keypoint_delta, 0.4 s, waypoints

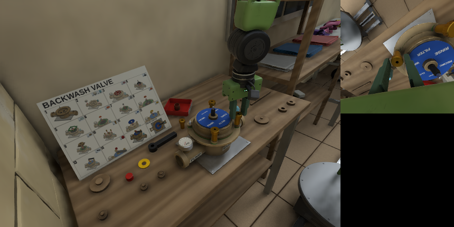R 196 391 507, 0 100 0, -95 0 -32, 34. Base. Camera 529, -6 57 82, 99 11 0

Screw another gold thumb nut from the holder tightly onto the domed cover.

R500500500482500490519500509 B500500500
